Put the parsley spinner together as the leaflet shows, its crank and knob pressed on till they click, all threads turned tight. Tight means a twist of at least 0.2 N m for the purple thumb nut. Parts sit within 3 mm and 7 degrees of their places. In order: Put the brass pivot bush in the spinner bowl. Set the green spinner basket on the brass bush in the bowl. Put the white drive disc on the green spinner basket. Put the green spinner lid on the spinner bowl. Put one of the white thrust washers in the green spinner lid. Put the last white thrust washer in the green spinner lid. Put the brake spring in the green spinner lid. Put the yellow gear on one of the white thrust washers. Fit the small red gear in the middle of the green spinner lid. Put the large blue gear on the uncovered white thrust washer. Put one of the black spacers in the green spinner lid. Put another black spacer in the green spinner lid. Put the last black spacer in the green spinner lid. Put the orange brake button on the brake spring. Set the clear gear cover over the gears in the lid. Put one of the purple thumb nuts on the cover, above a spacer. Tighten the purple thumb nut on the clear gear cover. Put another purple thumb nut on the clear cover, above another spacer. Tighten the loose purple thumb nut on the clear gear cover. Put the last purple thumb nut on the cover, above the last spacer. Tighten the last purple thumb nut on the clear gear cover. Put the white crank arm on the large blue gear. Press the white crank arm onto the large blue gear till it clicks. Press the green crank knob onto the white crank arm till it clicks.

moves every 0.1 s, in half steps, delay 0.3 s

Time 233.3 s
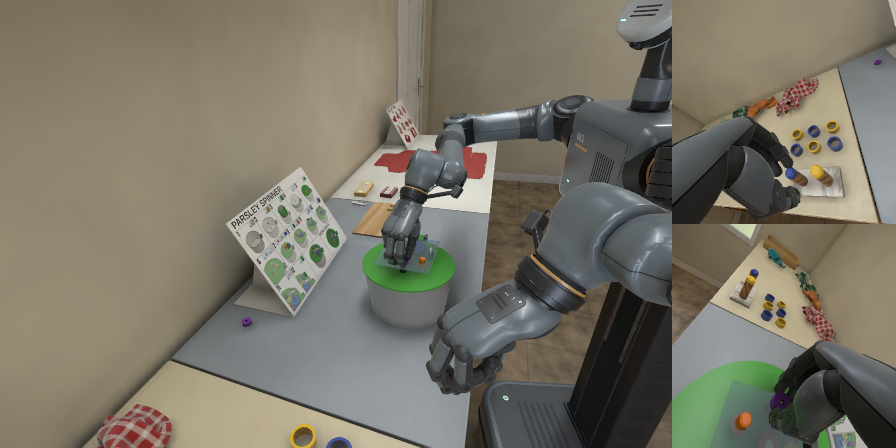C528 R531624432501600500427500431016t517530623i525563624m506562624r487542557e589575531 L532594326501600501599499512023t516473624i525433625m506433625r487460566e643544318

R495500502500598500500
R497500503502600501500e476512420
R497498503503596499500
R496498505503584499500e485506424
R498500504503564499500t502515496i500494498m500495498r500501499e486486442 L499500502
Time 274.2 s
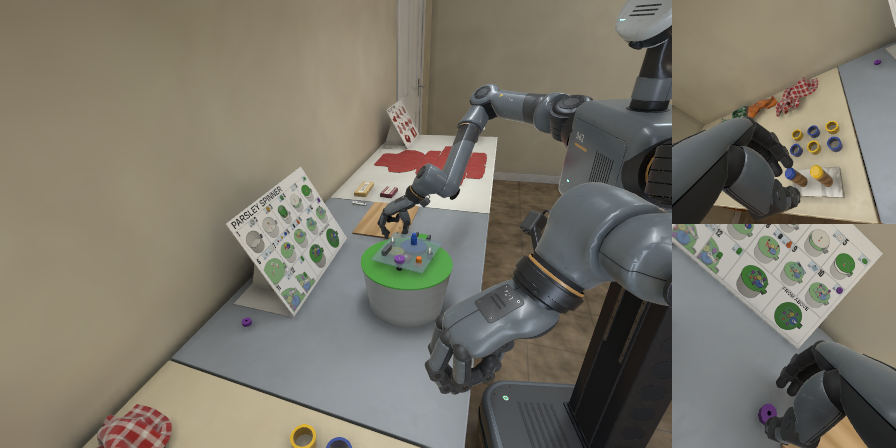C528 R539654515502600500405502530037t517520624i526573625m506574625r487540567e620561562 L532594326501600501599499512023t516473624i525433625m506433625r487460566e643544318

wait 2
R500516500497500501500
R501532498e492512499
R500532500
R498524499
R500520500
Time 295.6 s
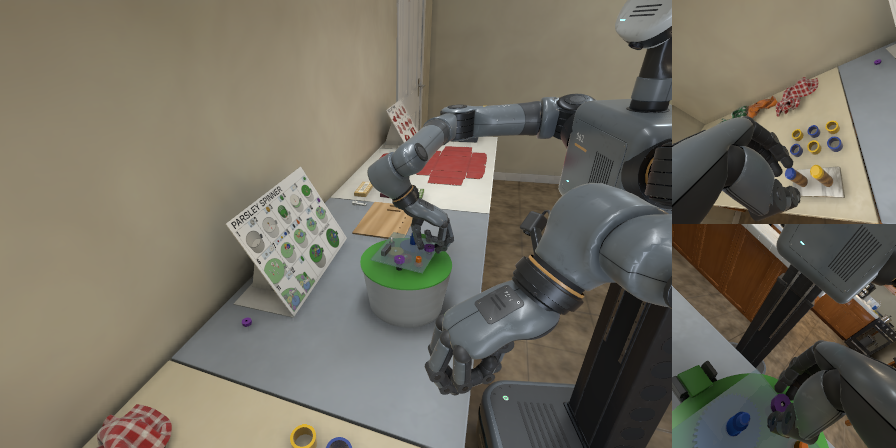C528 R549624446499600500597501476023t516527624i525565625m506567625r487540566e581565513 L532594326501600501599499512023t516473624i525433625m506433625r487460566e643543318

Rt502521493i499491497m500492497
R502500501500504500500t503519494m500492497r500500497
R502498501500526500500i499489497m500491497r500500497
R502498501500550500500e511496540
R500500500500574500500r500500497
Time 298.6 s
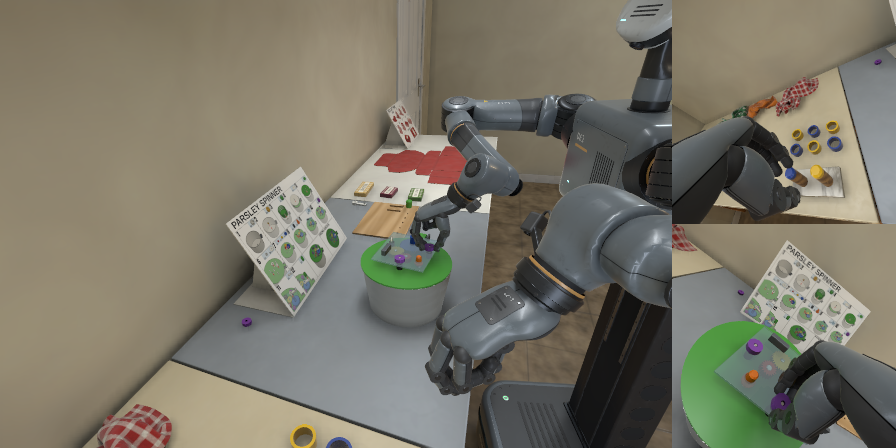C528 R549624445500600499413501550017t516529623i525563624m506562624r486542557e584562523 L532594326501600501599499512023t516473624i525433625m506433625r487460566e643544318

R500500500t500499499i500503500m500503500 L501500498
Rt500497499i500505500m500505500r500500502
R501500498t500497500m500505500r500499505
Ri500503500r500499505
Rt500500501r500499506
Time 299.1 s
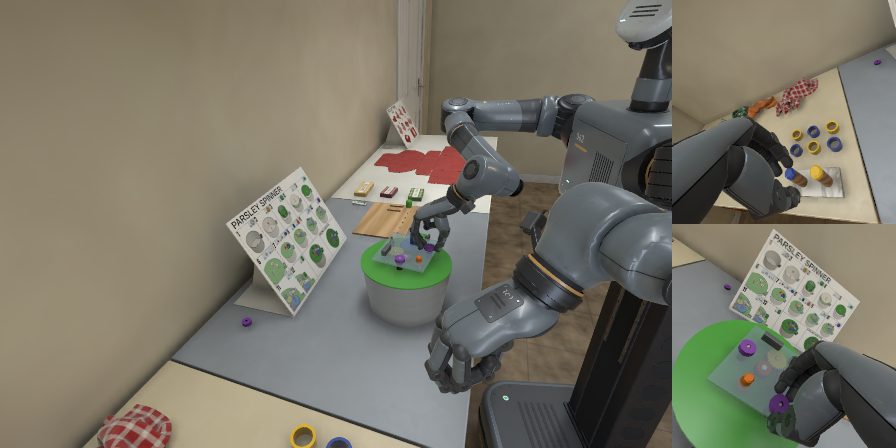C528 R549624446500600499416501554022t517525624i525565624m506564624r487542557e584562522 L532594327501600501599499512023t516473624i525433625m506433625r487460566e643544318

Rr500499505
hold
Rm500500501r500500502
hold
hold
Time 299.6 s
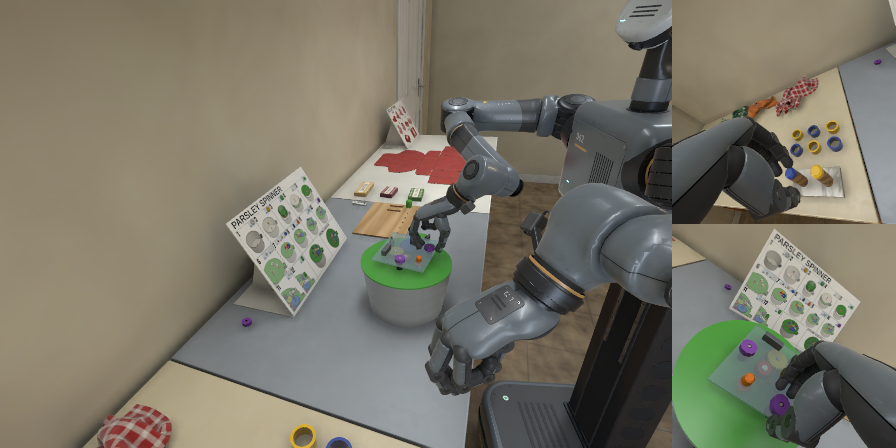C528 R549624445501600499416501554030t516523624i526570624m506570624r487540565e584562521 L532594326501600501599499512023t516473624i525433625m506433625r487460566e643544318

R502500501500476500500
R501500503500448500500
R501500503500424500500e531482564
R501500503500408500500
R500500500500400500500e547480573
R502500501500400500500 L499498502
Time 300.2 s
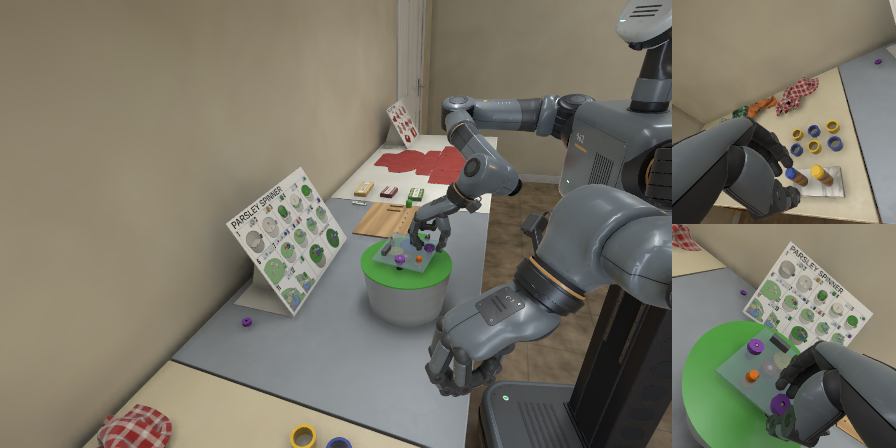C528 R549624445501600499407501537030t516523624i526570624m506570625r487540566e586561526 L532594326501600501599499512023t516473624i525433625m506433625r487460566e643544318

R500498500498406499500
R500498500498412499500e531476533
R500498500497422501500
R499498502497432501500
R499500502498440499500e500460489
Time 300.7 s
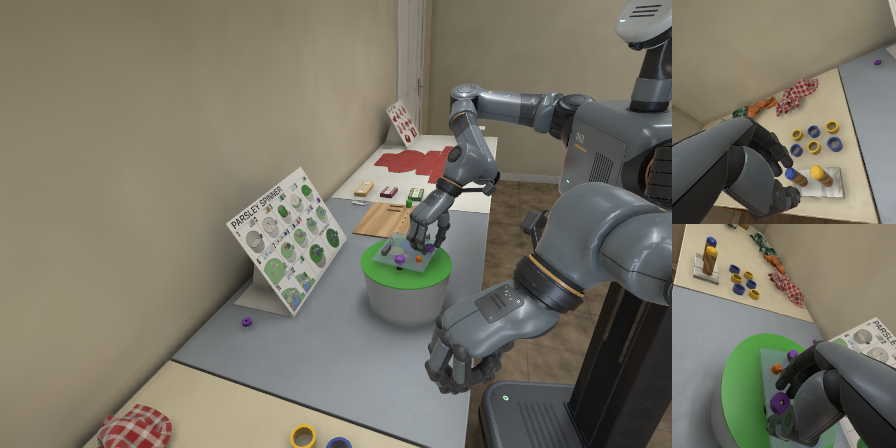C528 R550624445502600501413502451030t516523624i526570624m506570625r487540566e597556543 L532594326501600501599499512023t516473624i525433625m506433625r487460566e643544318

R498498499501446498500
R500498500500450500500 L501500498
R500498500500450500500
R499500502500446500500
R502500501500440500500
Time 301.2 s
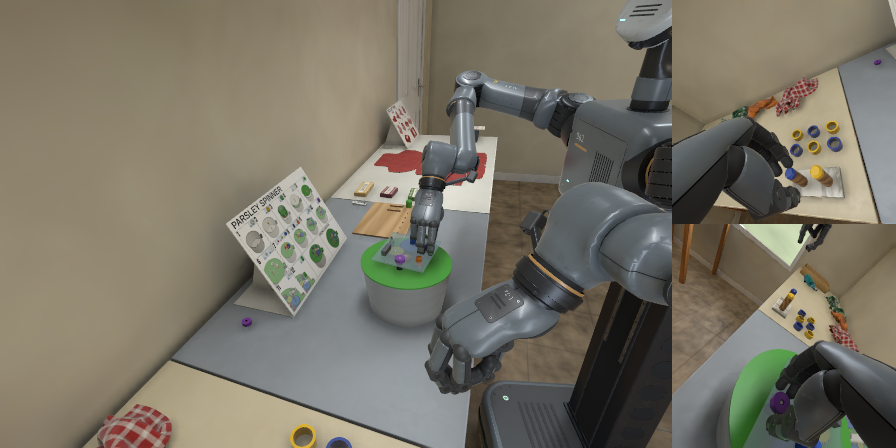C528 R550624446501600500458500409030t516523624i526570624m506570625r487540566e599547543 L532594326501600501599499512023t516473624i525433625m506433625r487460566e643543318

R502500501501430498500
R500500500501420498500
R500500500501410498500
R502502501500404500500e456528431
R502500501502402501500
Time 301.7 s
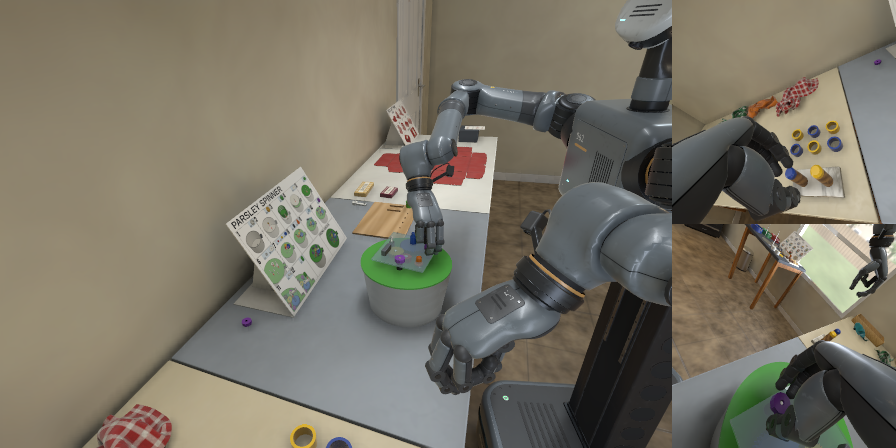C528 R549623446500600500511500401030t516523624i526570624m506570625r487540566e594554539 L532594326501600501599499512023t516473624i525433625m506433625r487460566e643543318

R500498500502402501500
R500500500503416499500
R499502502503436499500e480500441
R499500502504464502500
L501500503
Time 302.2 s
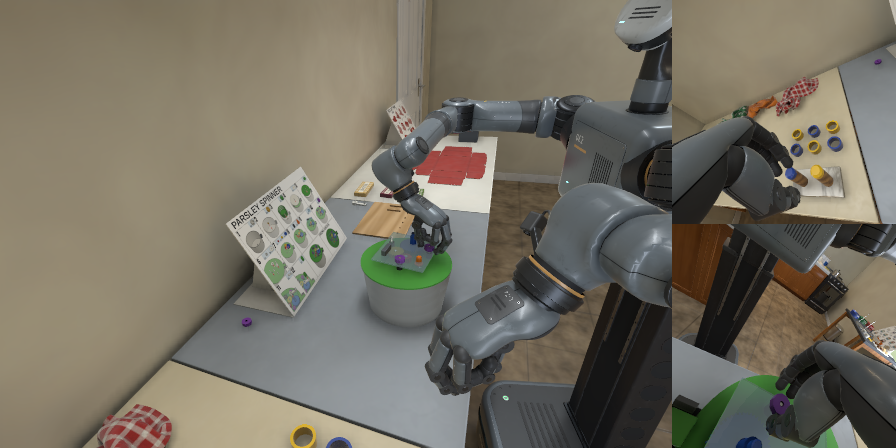C528 R549623446499600499584500445030t516523624i526570624m506570625r487540566e584562521 L532594326501600501599499512023t516473624i525433625m506433625r487460566e643544318

R500502504 L500500504
Rt500504500i500498501m500496500
R500500500t500507500i500496501m500494500 L501500498
Ri500495500m500494500
Rt500502499i500497499m500499499
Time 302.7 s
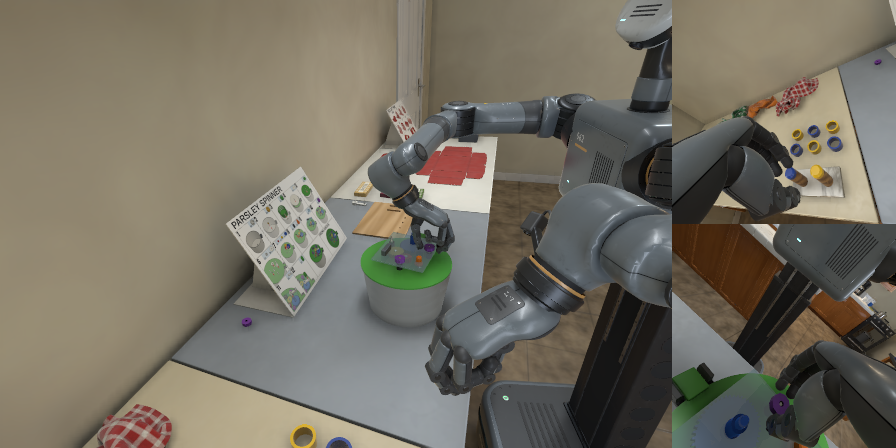C528 R549624446499600500596501473030t516523624i526570624m506570625r487540566e581562514 L532594326501600501599499512023t516473624i525433625m506433625r487460566e643543318

Rt501507498i500496499m500498499
Rt501515495i500494498m500494497r500500497
Rt502521493i499491497m500490496
Rt502519494r500500497
R502498501500504500500i499491497m500490496r500500497
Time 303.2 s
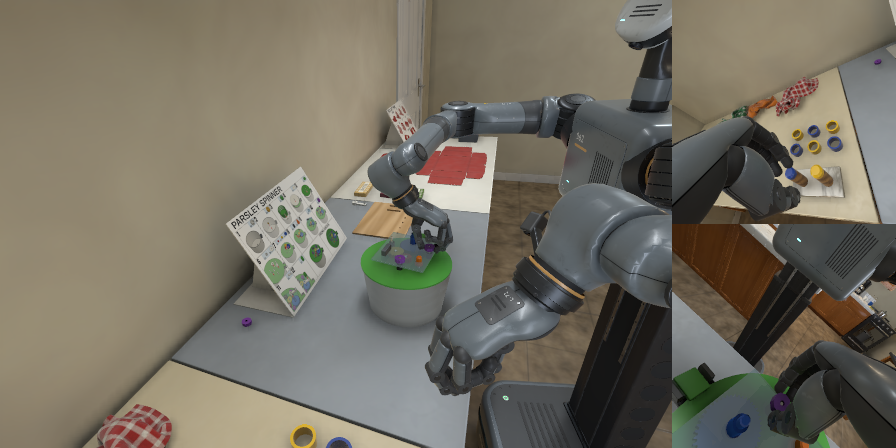C528 R549624446499600501596501473020t517528624i525564624m506565625r487540566e581562513 L532594326501600501599499512023t516473624i525433625m506433625r487460566e643543318

R502498501500526500500r500500497
R500498500500550500500i499492498r500500497
R500498500499576502500t502519494r500500497e520490563 L501498503
R500500500499592502500
R501500503498600499500r500501498e540480583
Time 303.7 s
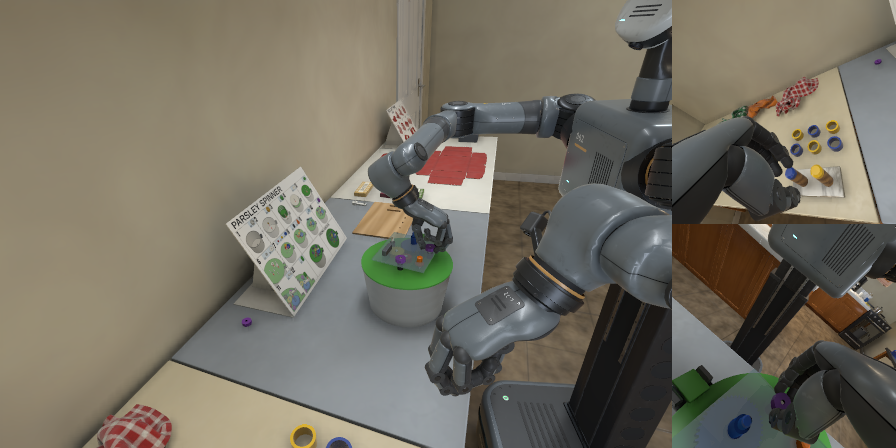C528 R549624446499600501594501465016t517530623i525563624m506564624r487540561e582563515 L532594326501600501599499512023t516473624i525433625m506433625r487460566e643543318

R499500502498600499500
R500500500499594502500e543460562
R500500500499586502500r500501499
R498500499497574501500
R497500501499564502500e525448518
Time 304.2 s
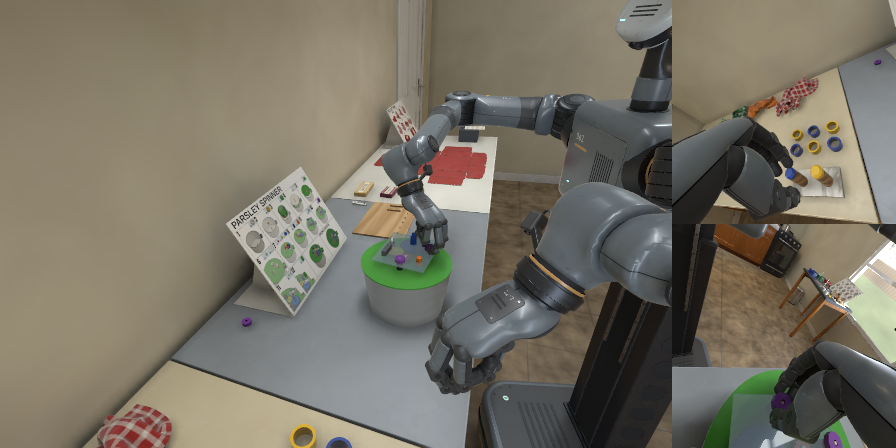C528 R549624446501600501538501407016t516531623i525563624m506564624r487541558e590558534 L532594326501600501599499512023t516473624i525433625m506433625r487460566e643543318

R497500501499556502500
R497500501500550500500
R497500501500548500500
R497500501500550500500
R499500502500556500500
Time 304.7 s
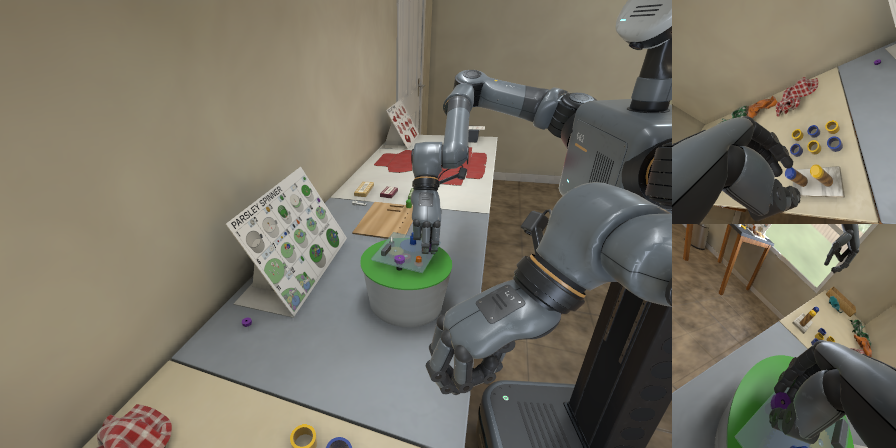C528 R550624446500600500472500404016t516531623i525563624m506564624r487542557e598546541 L532594326501600501599499512023t516473624i525433625m506433625r487460566e643543318

R497500501497564501500
R497500501499574502500
R497500501500584500500
R496500500500592500500
R496500500500598500500e456516446
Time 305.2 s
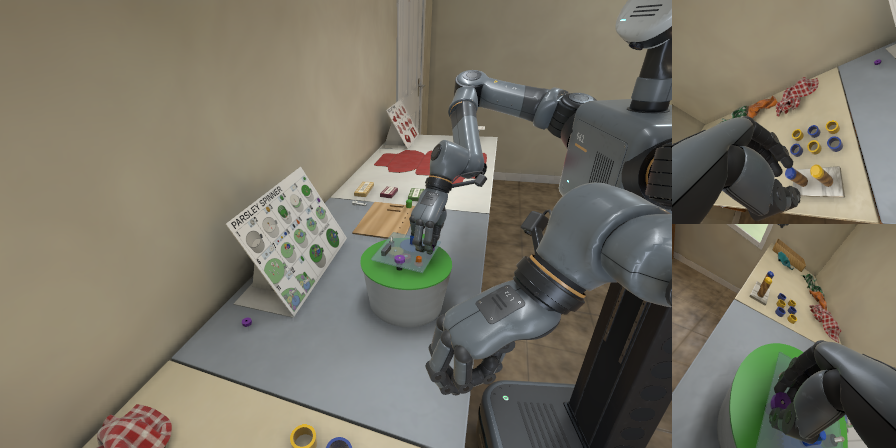C528 R550624445502600500429501429016t516531623i525563624m506564624r487542557e599549544 L532594326501600501599499512023t516473624i525433625m506433625r487460566e643543318

R497500503500602500500
R496500505502600501500e455506423 L497502501
R496500505502584501500
R498500504502566501500t502514496i500494498m500494498r500501500
R498500504503536499500t501505499i500498500m500498500r500501500
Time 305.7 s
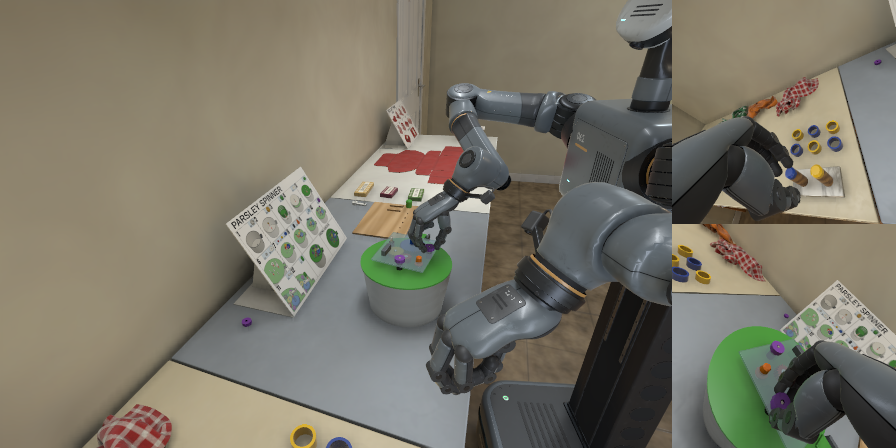C528 R550624445502600498400502508016t516530623i525563624m506563624r487542557e589556532 L532594326501600501599499512023t516473624i525433625m506433625r487460566e643543318

Rt500499500i500501500m500501500r500499500 L500498504
R500500504501502498500i500502500m500501500r500499500
Rt500500499i500503500m500502500
R500500500t500499500i500503500m500503500
Rt500497500i500504500m500504500
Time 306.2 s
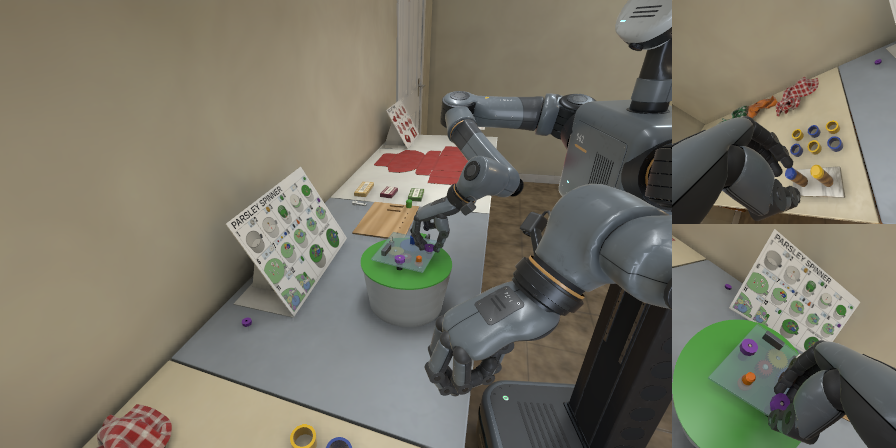C528 R549624446501600499416501554019t516528624i525563624m506563624r486543557e584558521 L532594326501600501599499512023t516473624i525433625m506433625r487460566e643544318

R500500500
hold
Ri500501500m500501500r500499504
Ri500501500m500501500r500499505
Rm500501500r500498506
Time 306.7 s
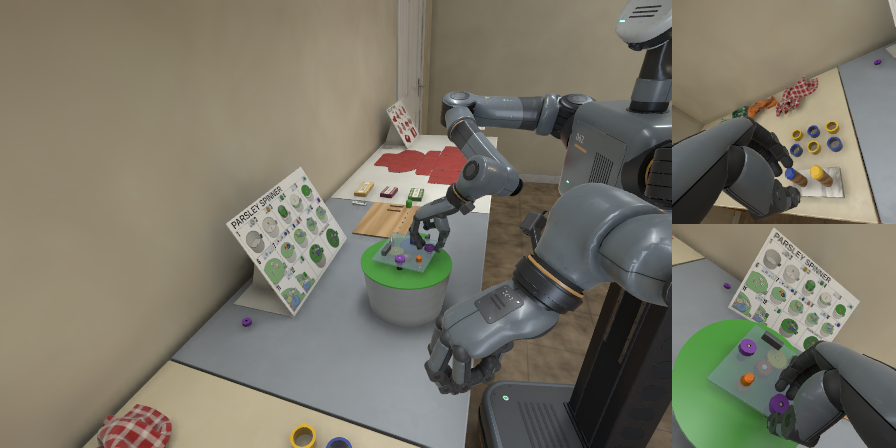C528 R549624446501600499416501555026t516525624i525567624m506567624r487542557e584558521 L532594326501600501599499512023t516473624i525433625m506433625r487460566e643544318

Ri500501500m500501500r500499506
hold
hold
hold
R500500500500474500500
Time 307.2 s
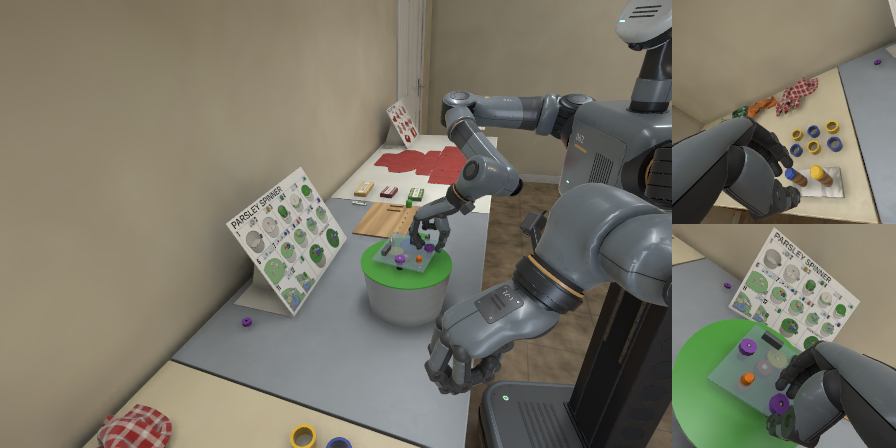C528 R549624446501600499416501555029t517524624i526569624m506569624r487540564e584558521 L532594326501600501599499512023t516473624i525433625m506433625r487460566e643544318

R500500500500446500500
R499500502500424500500e530482561 L502498501
R501500503500408500500
R502498501497402501500e549484578
R502500501498402499500 L499500502
